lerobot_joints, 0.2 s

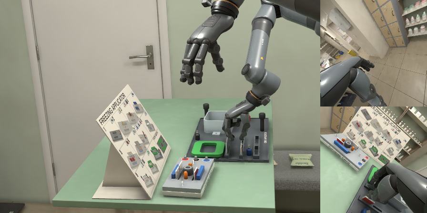R joints 99 72 -119 127 -139 57 -71, 459 -190 93, 1 0 -100, 98 -20 1, 17, tips 17 30 124, 25 64 125, 6 64 124, -13 40 67. L joints 101 82 -72 83 -106 97 -117, 601 336 462, 0 0 -100, -71 -70 0, 96, tips 17 13 122, 29 -106 123, 6 -107 125, -18 -107 121. Torso joints 759. Camera 682 1517 748, 2 -96 -29, -100 0 -7
{"right_j1.pos": 99.4, "right_j2.pos": 71.7, "right_j3.pos": -119.1, "right_j4.pos": 127.3, "right_j5.pos": -138.7, "right_j6.pos": 56.8, "right_j7.pos": -71.1, "right_grip.pos": 18, "right_thumb_x.pos": 16.6, "right_thumb_y.pos": 30.5, "right_thumb_z.pos": 123.7, "right_index_x.pos": 25.0, "right_index_y.pos": 63.8, "right_index_z.pos": 124.9, "right_middle_x.pos": 5.6, "right_middle_y.pos": 63.8, "right_middle_z.pos": 124.4, "right_ring_x.pos": -13.1, "right_ring_y.pos": 40.3, "right_ring_z.pos": 66.7, "left_j1.pos": 101.0, "left_j2.pos": 81.9, "left_j3.pos": -71.8, "left_j4.pos": 83.0, "left_j5.pos": -106.0, "left_j6.pos": 96.8, "left_j7.pos": -117.1, "left_grip.pos": 100, "left_thumb_x.pos": 16.9, "left_thumb_y.pos": 12.6, "left_thumb_z.pos": 122.0, "left_index_x.pos": 29.1, "left_index_y.pos": -106.0, "left_index_z.pos": 123.5, "left_middle_x.pos": 5.6, "left_middle_y.pos": -106.9, "left_middle_z.pos": 124.6, "left_ring_x.pos": -18.0, "left_ring_y.pos": -107.0, "left_ring_z.pos": 121.0, "t1.pos": 758.9}

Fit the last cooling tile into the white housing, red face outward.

{"right_j1.pos": 96.7, "right_j2.pos": 73.6, "right_j3.pos": -121.0, "right_j4.pos": 128.6, "right_j5.pos": -143.7, "right_j6.pos": 55.9, "right_j7.pos": -69.9, "right_grip.pos": 18, "right_thumb_x.pos": 16.7, "right_thumb_y.pos": 30.3, "right_thumb_z.pos": 123.7, "right_index_x.pos": 25.4, "right_index_y.pos": 64.2, "right_index_z.pos": 125.0, "right_middle_x.pos": 5.6, "right_middle_y.pos": 63.9, "right_middle_z.pos": 124.7, "right_ring_x.pos": -13.3, "right_ring_y.pos": 40.2, "right_ring_z.pos": 65.9, "left_j1.pos": 100.9, "left_j2.pos": 81.8, "left_j3.pos": -71.9, "left_j4.pos": 82.8, "left_j5.pos": -106.1, "left_j6.pos": 96.7, "left_j7.pos": -117.3, "left_grip.pos": 100, "left_thumb_x.pos": 16.8, "left_thumb_y.pos": 12.6, "left_thumb_z.pos": 122.0, "left_index_x.pos": 29.1, "left_index_y.pos": -106.0, "left_index_z.pos": 123.5, "left_middle_x.pos": 5.6, "left_middle_y.pos": -106.9, "left_middle_z.pos": 124.6, "left_ring_x.pos": -18.0, "left_ring_y.pos": -107.0, "left_ring_z.pos": 121.0, "t1.pos": 759.0}
